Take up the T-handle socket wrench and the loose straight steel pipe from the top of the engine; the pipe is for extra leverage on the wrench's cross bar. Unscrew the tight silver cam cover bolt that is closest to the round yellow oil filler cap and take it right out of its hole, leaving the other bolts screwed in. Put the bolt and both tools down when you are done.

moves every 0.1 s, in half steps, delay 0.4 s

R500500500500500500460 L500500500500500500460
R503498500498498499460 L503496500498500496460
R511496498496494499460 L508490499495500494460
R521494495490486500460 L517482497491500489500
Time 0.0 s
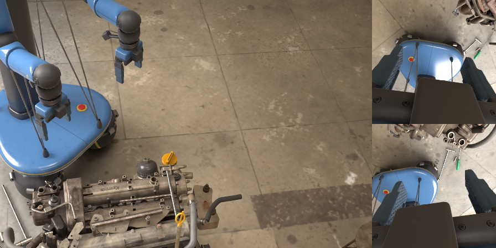C549 R421826524500600500444500417094e372790583 L475825593500600500444500417094e437787660

R533492492486478499460 L526476494487500481500
R547488490482474497472 L531470491484500474460
R559484486480474498500 L533466492481500472469
R573480484480474498500 L533464492481500472500
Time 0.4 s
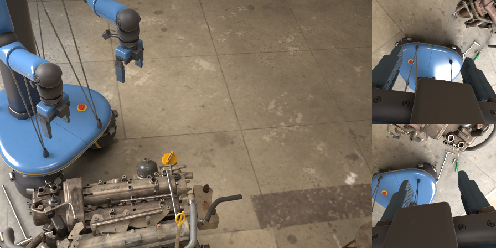C549 R424825524500600496449497414058e373790583 L477823592505600496444500417081e436787661

R588478484481474499500 L535464493481500472500
R597476482481472499500 L539460491483502473500
R599476483482472497500 L540458492486504475500
R599474483481474496500 L546448491494510478500
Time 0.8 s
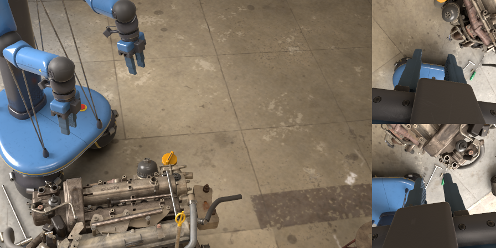C549 R437822521504598482467484407030e378789582 L485815590525595483444500417036e434788665

R599474483480474498500 L553438491504516481500
R599474483481474499500 L559430491512520484500
R599474483482472497500 L563426491515522486500
R596476483481474496500 L565424492515522486500
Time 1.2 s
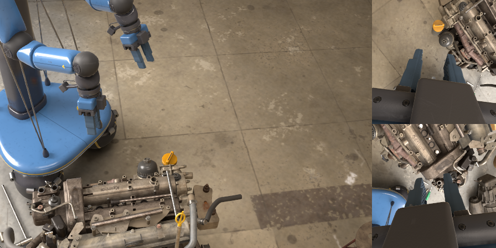C549 R459817517510595470486471405030e389785577 L494805588542587472440503420036e433789667

R593476484482476497500 L565424492518524486500
R575478488485480497500 L562424493518524486500
R550486492490486497500 L559428493515522486500
R525492496494492498500 L547442492513518489500
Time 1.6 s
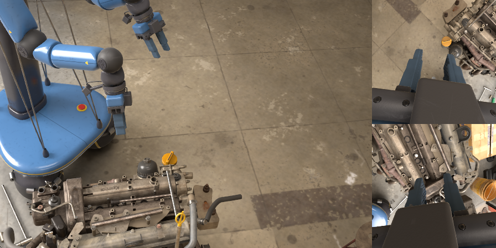C549 R481811513518589459505458410030e402779574 L508789586547584473429518432036e442785657

R510496497 L532460496509512494500
L517478497505506496500
hold
L500498500
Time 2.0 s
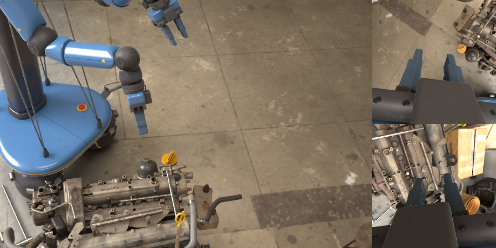C549 R493808511524585454514450415030e409775572 L521774585551583475421532447036e453778647

L499498502
hold
R499502502 L500502500
R499508502e500510500 L500510500e499510502
R500518500e500520500 L499518502e500520500
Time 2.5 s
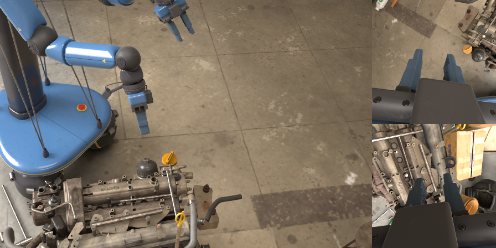C549 R493808511525585454514450415030e409775572 L523771584551582476420535450036e455776645

R500526500e501530498 L500526500e500530500
R500534500e501536498 L500534500e500536500
R500542500e500540500 L500542500e499542502
R500550500e497542500 L500550500e496544505
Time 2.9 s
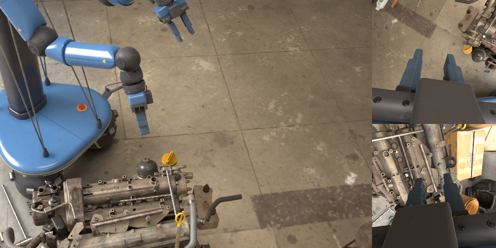C549 R493809511525585454514450415030e409777572 L523773585551582476421535450036e455778646

R498548499e497540500 L500548500e496544505
R497540500e500540500 L500540500e499540502
R500536500e500538500 L500536500e500540500
R500538500e500538500 L499538502e499540502
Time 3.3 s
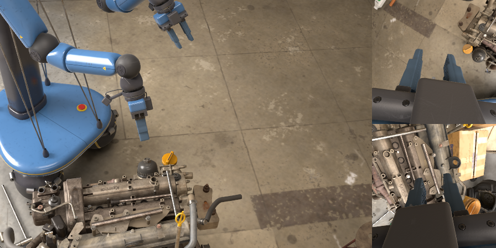C549 R493818511525585454514450415030e409786573 L523782585551582476421535450036e454787646

R500536500e500538500 L499538502e499540502
R500538500e500538500 L500538500e500540500
R500538500e500540500 L500536500e500540500
R499540502e500540500 L500538500e500540500
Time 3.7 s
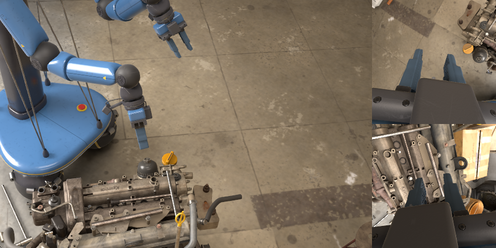C549 R493828511525585454514450415030e408795573 L523791585551582476421535450036e454796646

R499538502e500540500 L500538500e500540500
R500540500e500540500 L498542499e499542502
R500538500e501540498 L498538499e500540500
R500538500e501540498 L500538500e500540500
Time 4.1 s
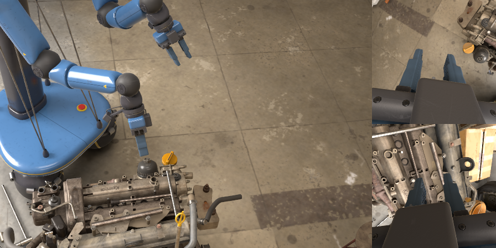C549 R493837511525585454514450415030e408804573 L523800585551582476421535450036e454805646

R500536500e501540498 L500536500e500540500
R500538500e500540500 L499540502e500540500
R500538500e500540500 L500540500e499540502
R500538500e500540500 L500538500e500540500
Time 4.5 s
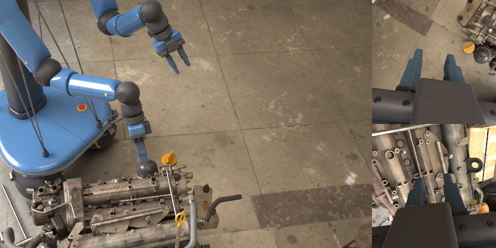C549 R493846511525585454514450415030e408813573 L523809584551582476421535450036e454814646

R500540500e500540500 L500538500e500542500
R500540500e500540500 L500540500e499542502
R499538502e500540500 L500538500e500540500
R499538502e500540500 L499538502e500540500
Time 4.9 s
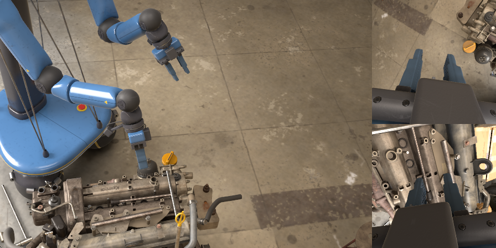C549 R493855511525585454514450415030e408822573 L523818584551582476421535450036e454823646

R500540500e500540500 L499538502e499540502
R500536500e501538498 L500536500e500540500
R500528500e501538498 L500528500e504536495
R500518500e501528498 L500518500e504526495
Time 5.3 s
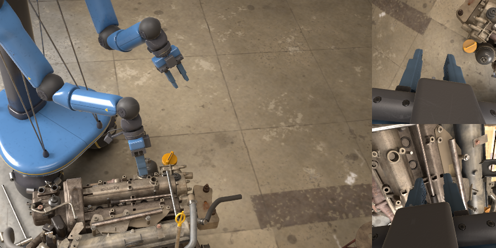C549 R493863511525585454514450415030e408831573 L523827584551582476421535450036e454832646

R500508500e501514498 L500508500e501512498
hold
hold
R502512494
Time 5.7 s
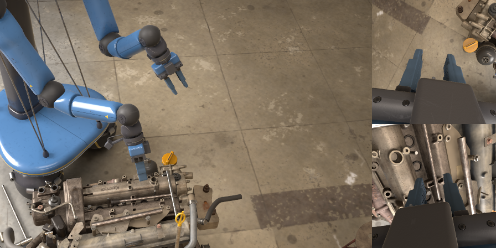C549 R493871511525585454514450415030e409838572 L523834585551582476421535450036e455839645

R505526489500498500500
R510540480
R514550473
R514550473499498502500
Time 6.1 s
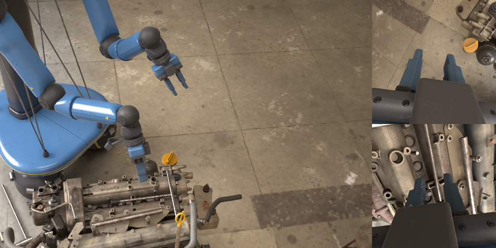C549 R493871511525585454514450415030e409839572 L523835585551582476421535450036e455839645

R511542478
R510534483500500500500
R509528484
R505520489
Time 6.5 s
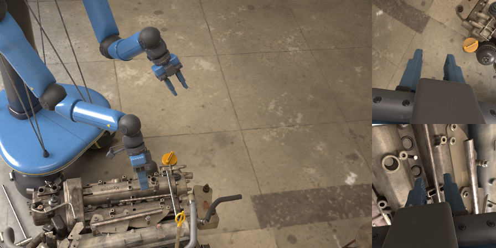C549 R496881506525585454515450415030e411836569 L523835584551582476421535450036e455839645

R504512495
R501506498
hold
hold
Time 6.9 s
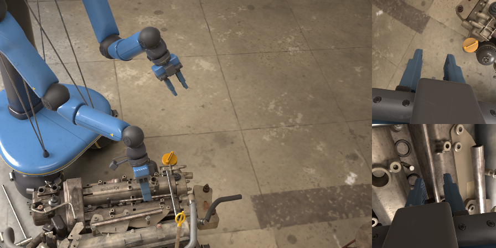C549 R498889502525586454516450415030e414833567 L523835584551582476421535450036e455839645

R500500500500500500470
hold
hold
hold
hold
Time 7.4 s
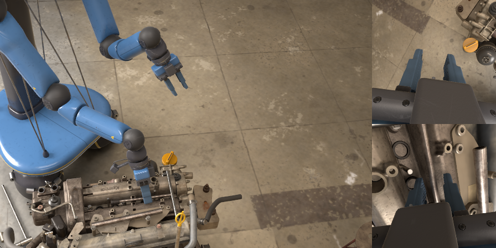C549 R498890501525585454516450415030e414833567 L523835584551582476421535450036e455839645

hold
hold
hold
hold
hold
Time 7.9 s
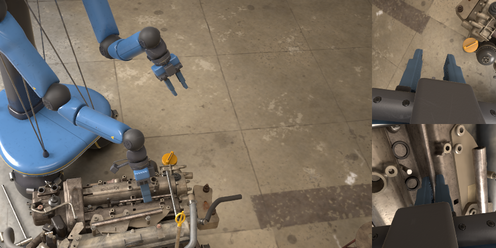C549 R498890501525585454516450415009e414833567 L523835584551582476421535450036e455839645

R499492502
R500482503
R503464502500500497500
R503452502499502492500
R505448506497506483500
R506448512495510476500
R508450513494512471500
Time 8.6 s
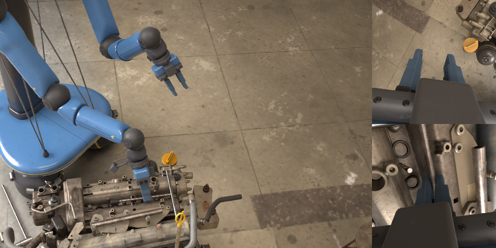C549 R498887502525586455516450415009e414834567 L523835584551582476421535450036e455839645

R509452514493512468500
R508452516493512468500
R508452516495512466500
R508452516495512466500
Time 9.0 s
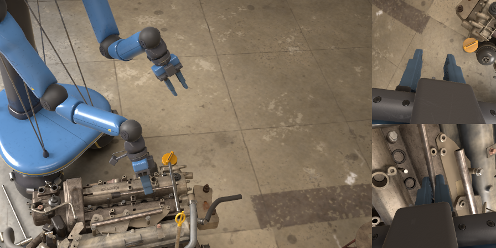C549 R500877504534580451504447415009e409838571 L523835584551582476421535450036e455839645

R507452515493512468500
R508454516493512468500 L496496495501504498500
R507460517493512468500 L492494487504508495500
R508468520492512467500 L487488473509514491500
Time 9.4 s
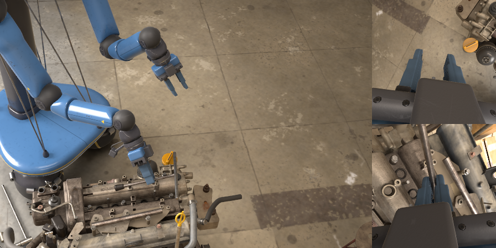C549 R502866507547568444482445418009e403843575 L523835584551582476421535450036e455839645

R506478522492512467500 L481482462515520489500
R507482525493512468500 L478478452518524486500
R507484525495512466500 L476478448518524486500
R508486526495512466500 L476476448519526484500
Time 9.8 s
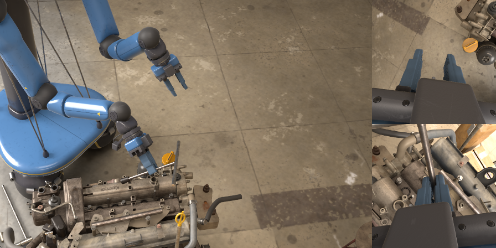C549 R503857510556552436461448424009e398846580 L522834582552582475419538455036e454839643

R508486526493512468500 L476476448519526484500
R506486526493512468500 L476478448518526486500
R506486526495512466500 L476476448518526486500
R506486526495512466500 L476476448518526486500
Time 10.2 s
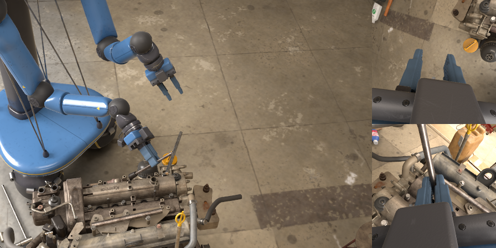C549 R505854516561533428441457431009e395848584 L517830571556579476418551476036e452835636

R504484525493514468500 L476476448519528484500
R504484525493514468500 L476478448519528484500
R504484525493512468500 L476478448516526485500
R504486525493512468500 L478476449516526485500
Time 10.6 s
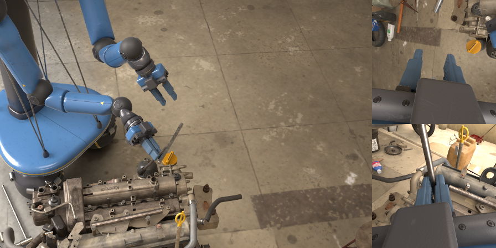C549 R507851521559515421426471439009e394849588 L512824560560576476422562500036e449830628

R502486524495512469500 L477478454517524487500
R502488518495508476500 L481482464511518491500
R502492511496504485500 L489490477507512493500
R501494506 L494494491
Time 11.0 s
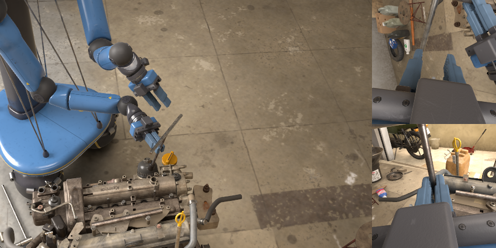C549 R507848527553497415415488448009e399847590 L507820548564572473433569525036e446826622

L497498498
hold
hold
L506506499
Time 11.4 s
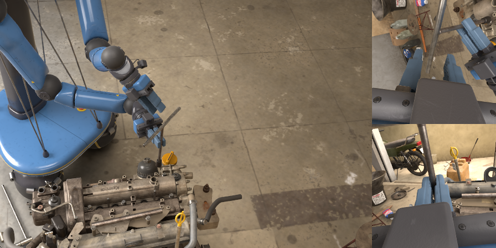C549 R508846531547486413412500453009e402846591 L503817541565570472441571539036e445823619

L515514496
L523524492500498500500
R500498500498502499500 L528530488
L528530488
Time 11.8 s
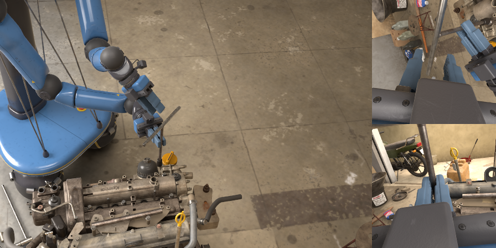C549 R508846531547487413412500453009e402846591 L504817541566570471441571539036e445823619

L524524490
L516516495
L510508497
hold
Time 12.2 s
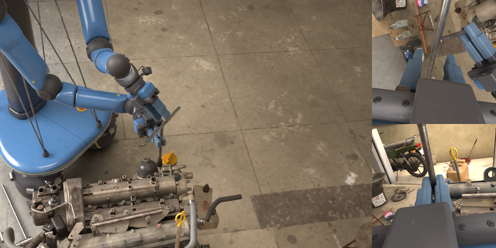C549 R508846531546486412411500454009e402846591 L510824538566570472441571538036e447823619

L500500500
L499500502500500500464
hold
hold
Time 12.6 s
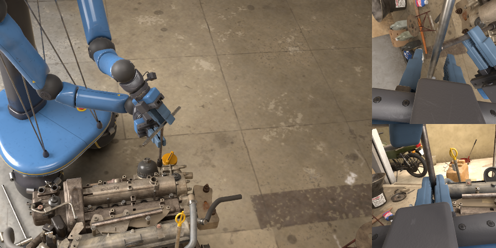C549 R508846531546486412411500454009e402846591 L512826537566570472441571538036e448822619

hold
hold
hold
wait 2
R499498502500500500519
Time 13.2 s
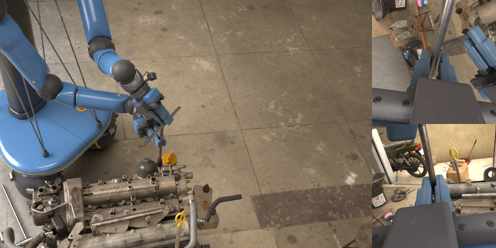C549 R508846531546486412411500454009e402846591 L512826537566570472441571538010e448822620

hold
hold
hold
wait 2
R496502505
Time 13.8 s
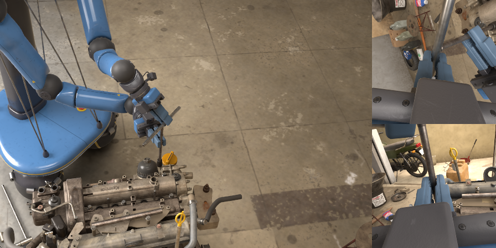C549 R508846531546486412411500454024e402846591 L512827537566570472441571539010e448822620

R491502516
R481504530502498501500
R472506542
R464506529503494507500 L500498500500502500500
R462504502505488516500 L506500499499506502500
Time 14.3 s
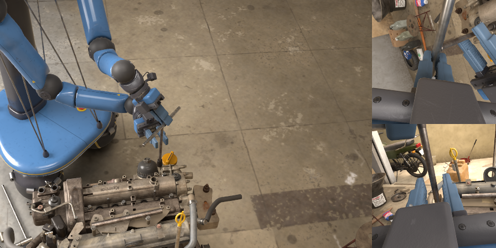C549 R508847532546486412411500454028e401846591 L512827537566570472441571539010e448822620

R460502473506484522500 L511504498496514502500
R460500456508482526500 L520508497495524504500
R458500450509480529500 L524514498496530505500
R458498450509478529500 L527514497496532505500
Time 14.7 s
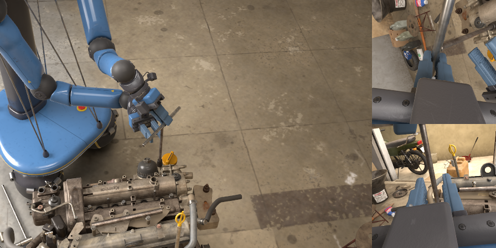C549 R501848538550491414413497450028e390850593 L513827537565570471441571539010e449823620

R456500448509480529500 L527514497495532506500
R457500447509480529500 L526514499495532506500
R459500448509478529500 L527514500495534506500
R456502451509478529500 L527514500495534506500
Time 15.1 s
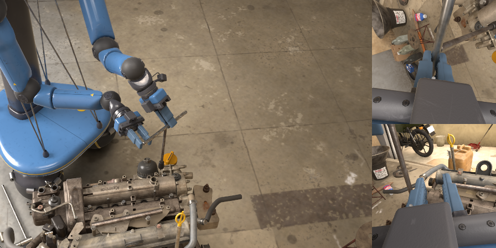C549 R492849528562508422424484437028e377854592 L517830536556572458447570548010e454825625

R456502451508478530500 L526512499495532506500
R459502451508478530500 L524514500495532506500
R471510454507476527500 L522514501495530504500
R487518456504474525500 L519516501495528504500
